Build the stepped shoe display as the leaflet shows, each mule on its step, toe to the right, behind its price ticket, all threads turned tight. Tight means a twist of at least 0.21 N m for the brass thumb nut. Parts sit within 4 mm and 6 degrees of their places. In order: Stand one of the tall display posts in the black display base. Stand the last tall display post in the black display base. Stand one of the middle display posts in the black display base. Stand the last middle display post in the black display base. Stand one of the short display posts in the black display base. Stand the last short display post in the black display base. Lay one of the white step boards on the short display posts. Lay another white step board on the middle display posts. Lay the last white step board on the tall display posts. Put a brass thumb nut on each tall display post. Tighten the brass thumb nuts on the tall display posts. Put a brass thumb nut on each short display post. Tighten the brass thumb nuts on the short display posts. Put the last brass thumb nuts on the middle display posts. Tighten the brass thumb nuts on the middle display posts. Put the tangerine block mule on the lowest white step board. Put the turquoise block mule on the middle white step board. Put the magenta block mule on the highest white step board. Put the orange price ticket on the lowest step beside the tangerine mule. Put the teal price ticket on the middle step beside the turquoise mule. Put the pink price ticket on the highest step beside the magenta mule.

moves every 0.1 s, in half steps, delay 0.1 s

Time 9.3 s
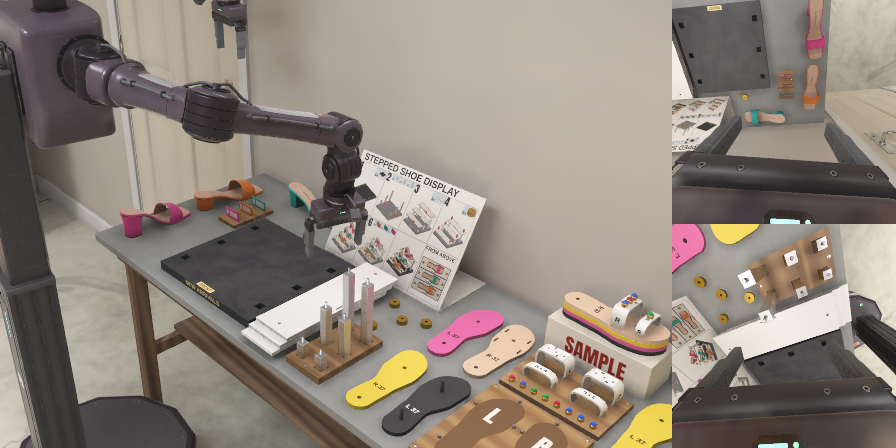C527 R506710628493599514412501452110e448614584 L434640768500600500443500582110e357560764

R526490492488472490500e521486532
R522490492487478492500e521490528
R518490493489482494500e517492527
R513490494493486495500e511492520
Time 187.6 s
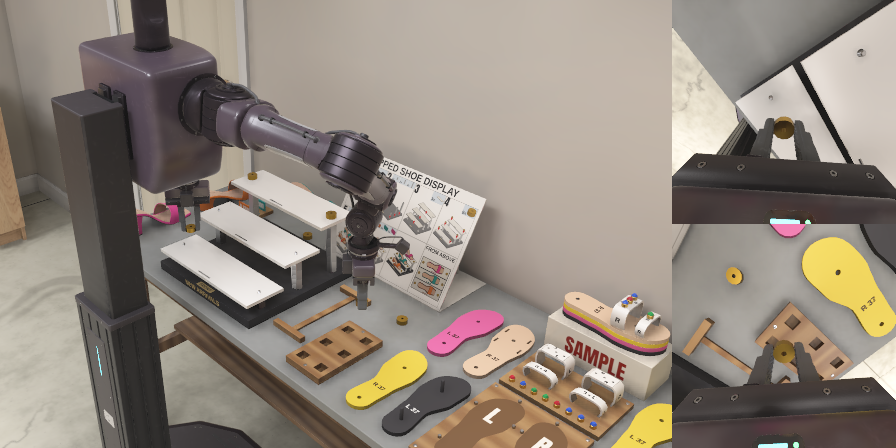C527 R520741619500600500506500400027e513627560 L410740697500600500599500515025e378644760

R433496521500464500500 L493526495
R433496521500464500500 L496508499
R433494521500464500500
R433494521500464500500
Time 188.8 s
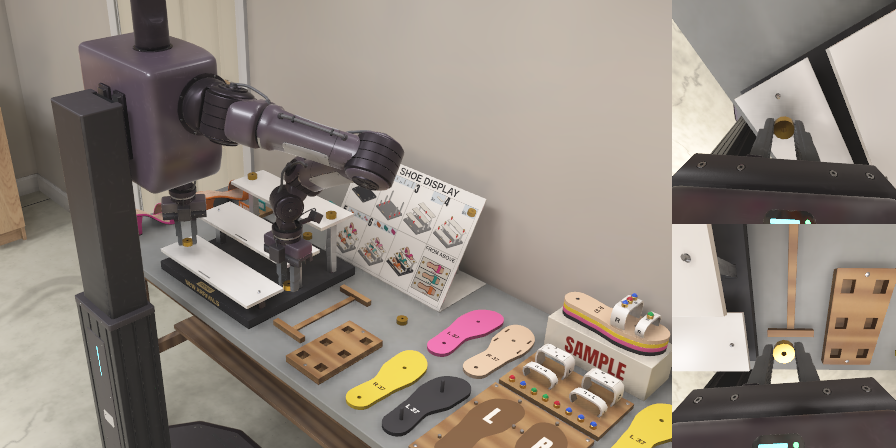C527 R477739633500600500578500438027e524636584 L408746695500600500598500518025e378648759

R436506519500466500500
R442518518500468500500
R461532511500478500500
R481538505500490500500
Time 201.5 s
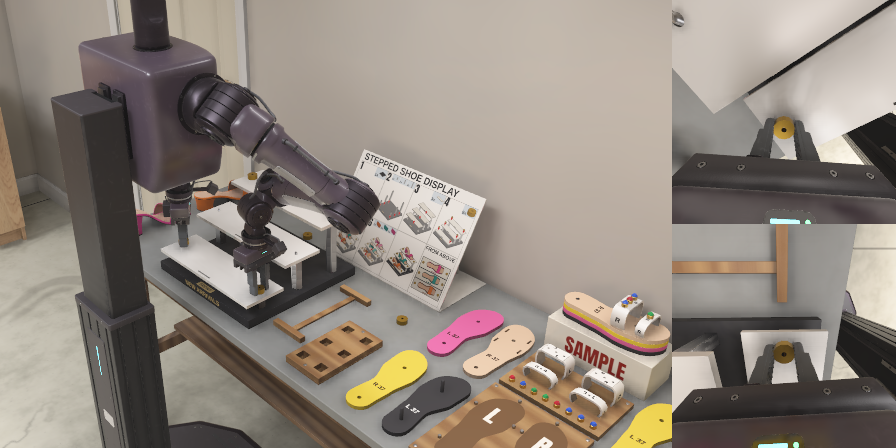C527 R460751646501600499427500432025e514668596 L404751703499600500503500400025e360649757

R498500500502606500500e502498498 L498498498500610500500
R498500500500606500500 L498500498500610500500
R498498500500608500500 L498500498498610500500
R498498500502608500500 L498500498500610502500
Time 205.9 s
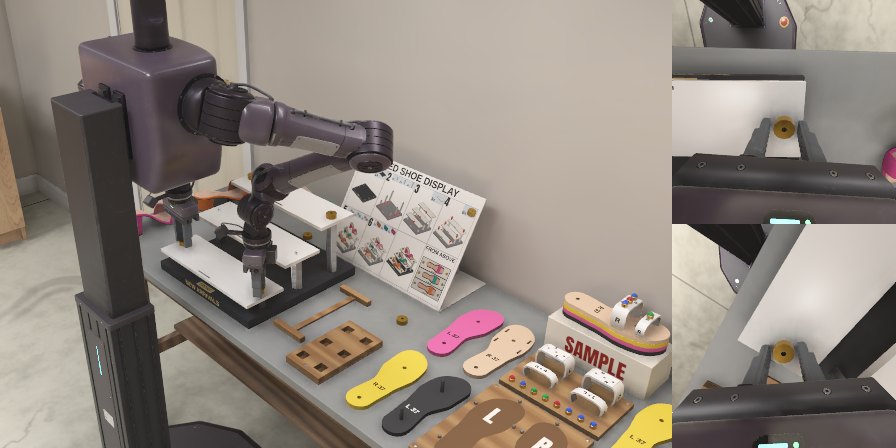C527 R460751646500600500505500600035e523646623 L404751703500600500432500573035e347657748

hold
R500500498500500500479 L501498496500500498479
hold
hold
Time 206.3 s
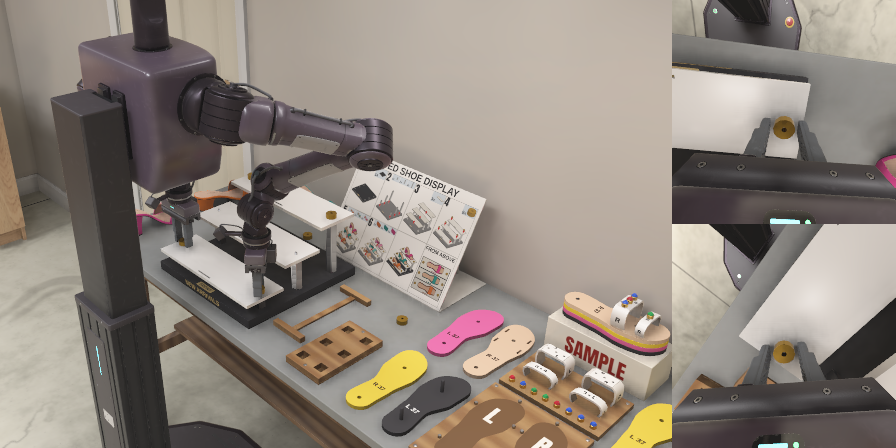C527 R460751646500600500500500600035e523645624 L404751703500600500428500570035e347657748

hold
hold
hold
R498500498500526500500 L500500498500526500500
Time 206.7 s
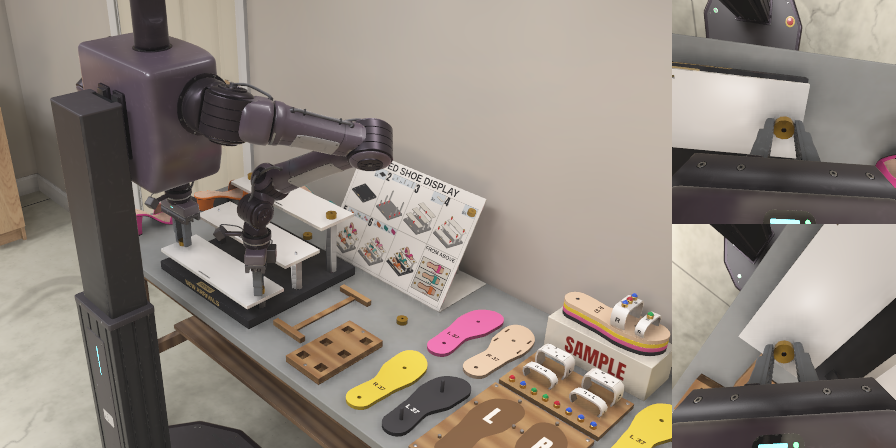C527 R460751646500600500500500600025e524645624 L404751703501600500428500570025e347657748

R498500498500570500500 L500500498500570500500
R498500498500600500500 L500500498502600500500e514492511
R498500498502608500500 L500500498502608500500
R500500498502610500500 L500500498500610500500
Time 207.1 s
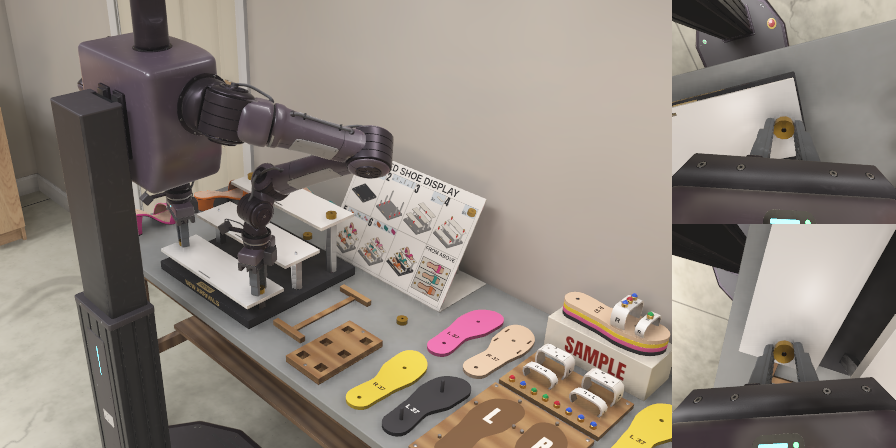C527 R460751646500600500544500590025e523649619 L404751703500600500466500594025e348656749

R498500498500610500500 L500500498500610500500
R498500498500610500500 L500500498500610498500
R498500498500610500500 L501500496500610498500e512490510
R498500498500610500500 L501500496500610498500
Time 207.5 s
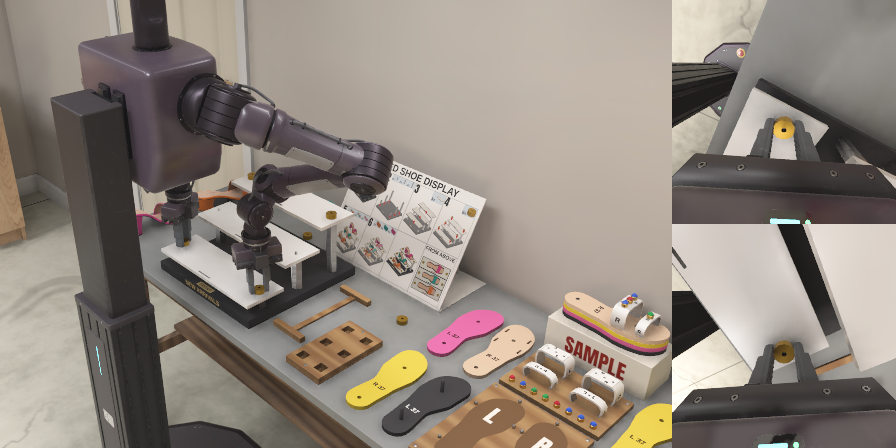C527 R460751646500600501596500527025e522654612 L404751703500600500547500588025e350655751

R498500498500610500500 L501500496500610500500
R498500498500610500500 L501500496500610500500
R498500498500610500500 L501500496500610498500
R499500496500610502500e491514482 L501500496500610498500e515486509
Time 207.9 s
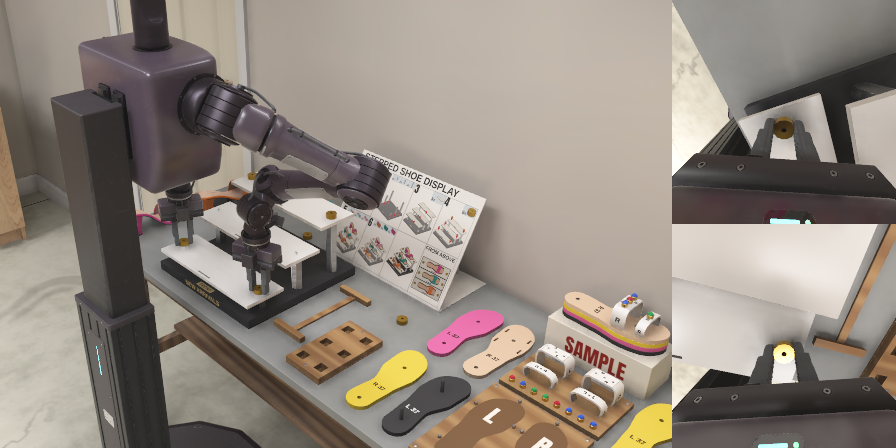C527 R460751646501600500585499447025e520660606 L404751703499600500597501524025e353653753

R498500498500608502500 L501500496500610498500
R496500497500610500500 L501500496498610500500
R496500497500610500500 L499500496498610500500
R496500497500610502500 L499500496498610498500
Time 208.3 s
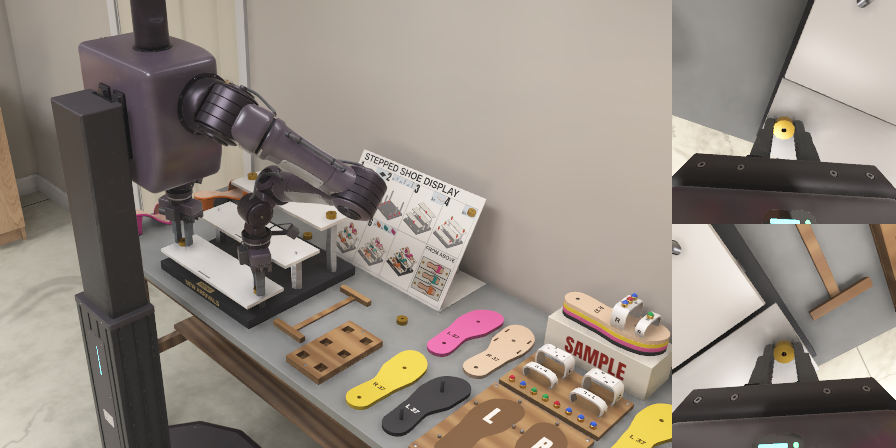C527 R460751646501600500517500401025e517663602 L404751703499600500583501444025e356651755

R496500497500610502500 L499500496498610498500e519486507
R496500497500610500500 L499500496500612500500
R496500497500610500500e490512486 L499500496500610500500
R496500497500610502500 L499500496498610500500
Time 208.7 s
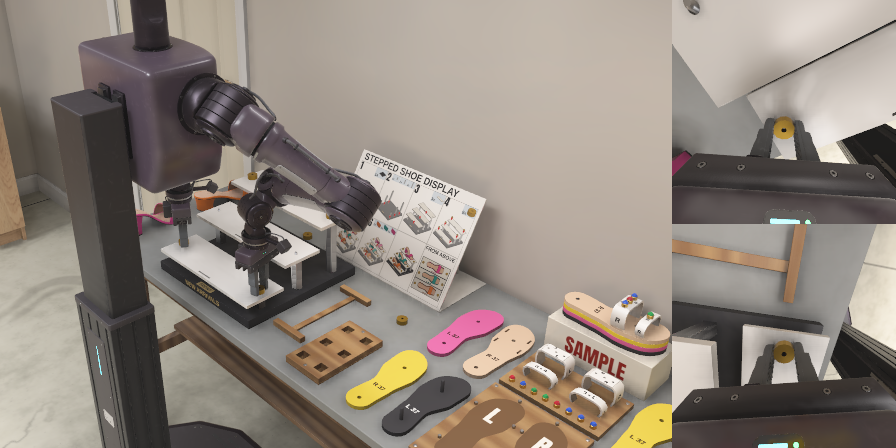C527 R460751646501600499438500421025e514667597 L404751703499600500513500401025e360649756

R496500499502610502500 L498500498498610500500
R496500499502610500500e499500494 L498500498500610500500
R498500500500610500500e504498503 L498500498500610500500
R498500500500610502500 L498500498500610502500
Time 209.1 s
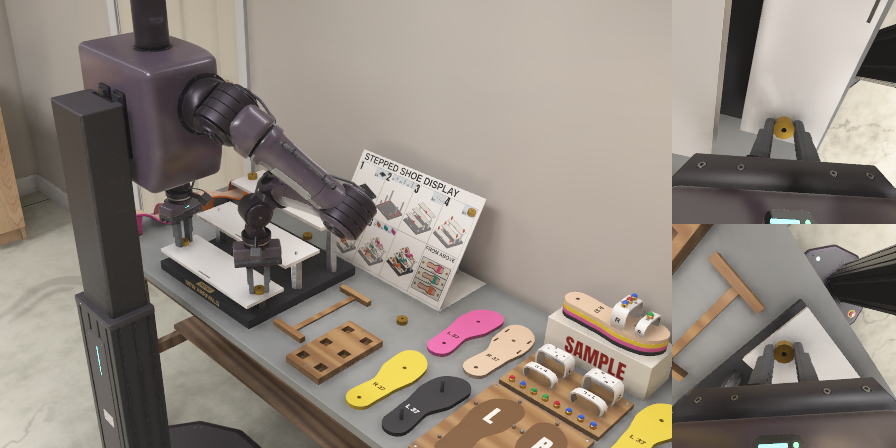C527 R460751646501600500400501493025e512669594 L404751703500600501435501424025e364647758

R498500500500610502500 L498500498500610502500
R498500500502584500500 L498500498500586500500
R498500500502540500500 L498500498500540500500
hold
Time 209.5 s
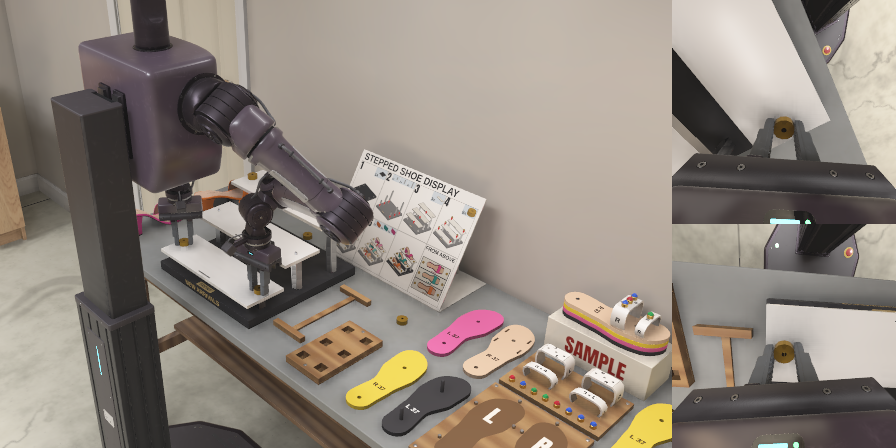C527 R460751646500600500423500564025e510671592 L404751703500600501401500490025e369644759

R498500500500502500500
hold
hold
hold
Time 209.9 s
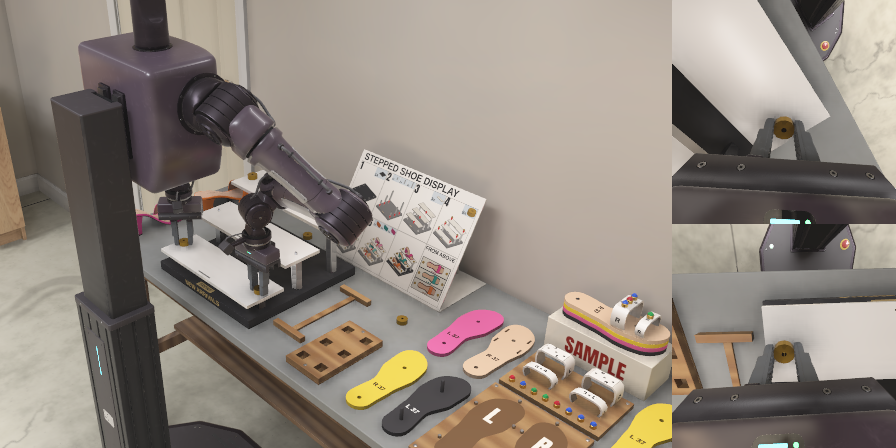C527 R460751646500600500426500568025e510671592 L404751703500600501400500494025e369644760

R498500500500500500510 L498500498498500500510
hold
hold
hold
hold
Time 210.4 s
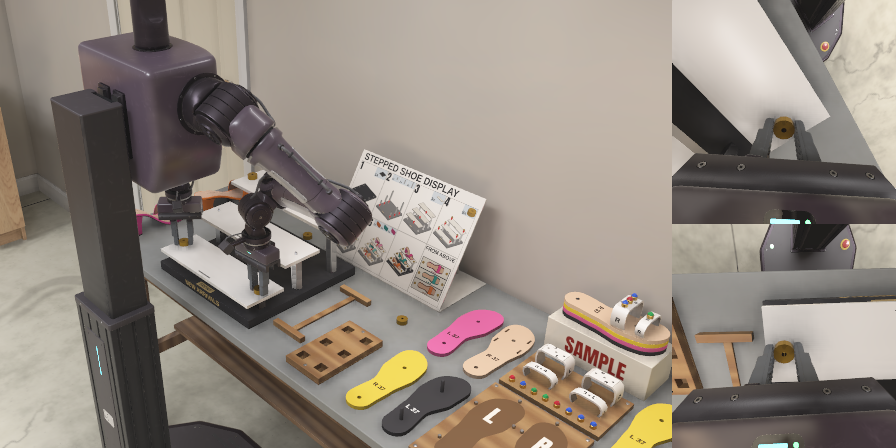C527 R460751646500600499426500568026e510671592 L404751703500600500400500494034e368644760

hold
R498498498502476500500e509490504 L500498500500478500500
R498498498502434500500 L500498500500436500500
R500500498500406500500 L498500498500406500500e487510496
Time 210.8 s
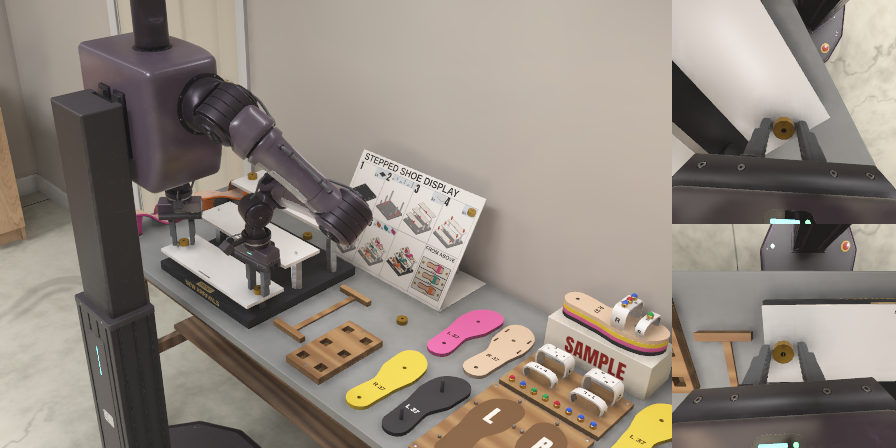C527 R460751646500600500422500562035e511670592 L404751703500600500401500487035e368644759

R500500498500398500500 L498500500500398500500
R500500500500398500500 L500500500500396500500
R498498498500396500500 L498500498500396500500
R498498498500396500500e515484521 L498498498500398500500
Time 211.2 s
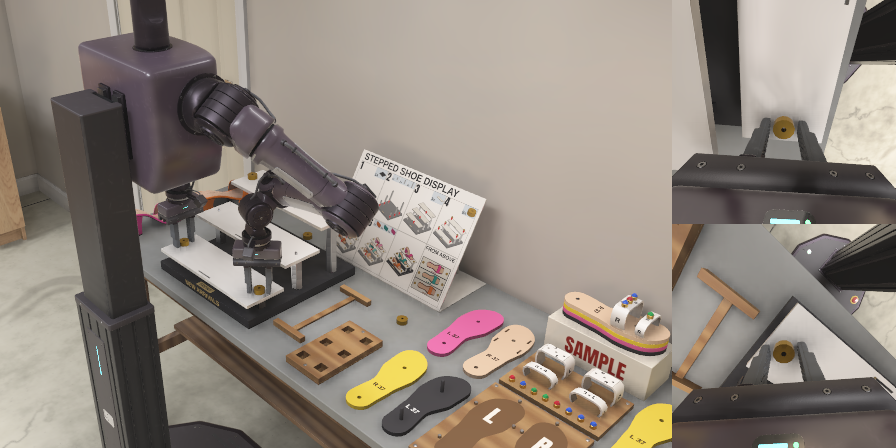C527 R460751646500600500400500493035e513668595 L404751703500600500436500423035e364646758

R500500498500396500500 L498498498500396500500
R500500498500398500500 L498500498500396500500
R498500498500398500500 L500500498500396500500
R498498500500396500500 L500500498500398500500e491506494
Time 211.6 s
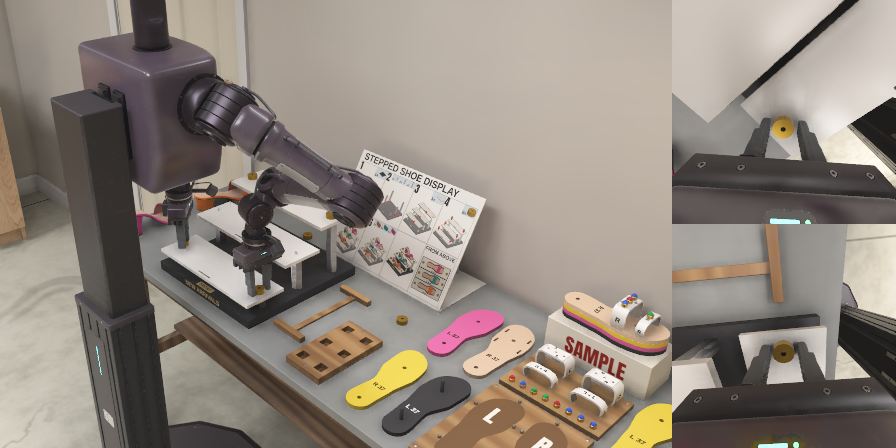C527 R460751646500600499435499424035e516665599 L404751703500600499510500400035e359649756

R500498500500396500500 L498500500500398500500
R500500498500396500500e514482523 L500498500500396500500
R498500498500398500500 L500498498500396500500
R498500498500398500500 L498498498500396500500
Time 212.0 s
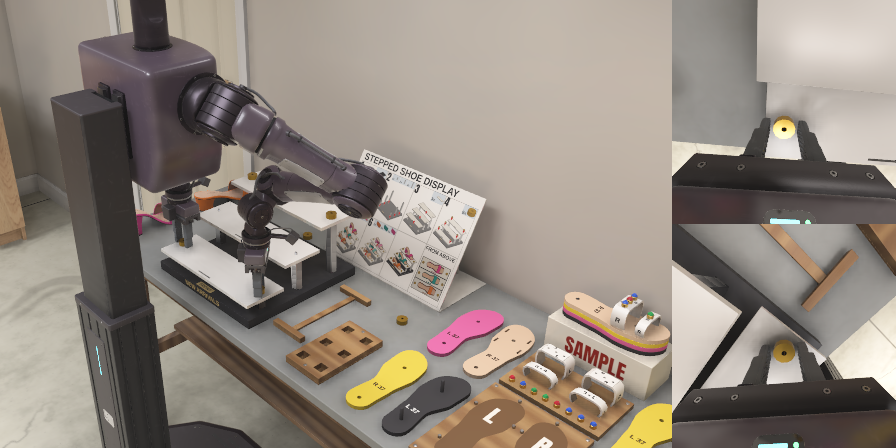C527 R460751646500600499508499400035e518661604 L404751703500600499577500437035e356651755

R498500498502396500500 L498500498500396500500
R500498498502396500500e512476522 L500500498500396500500e495504493
R500498498500396500500 L500500498500398500500
R498500500500396500500 L500500498500398500500
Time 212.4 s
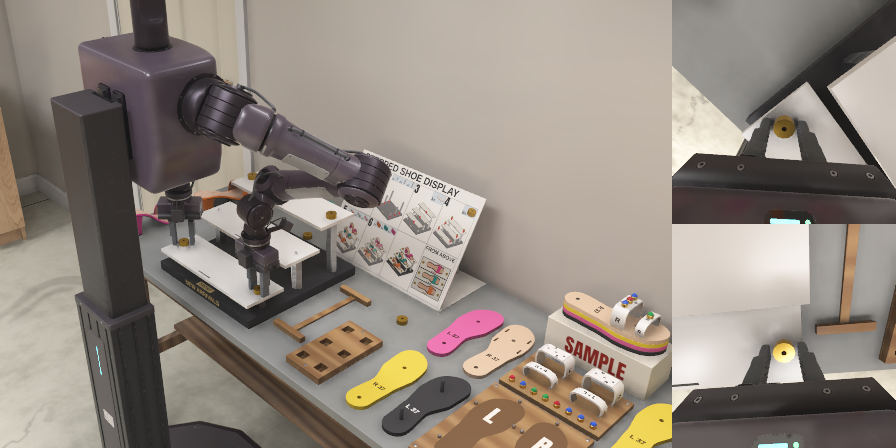C527 R460751646501600500576500435035e521657608 L404751703500600499599500510035e353652753

R498500500500398500500 L498500498500396500500
R498498498500398500500 L498498498500396500500
R498498498500396500500 L498498498500396500500
R498500498500396500500e507472532 L498498498500396500500e496506497
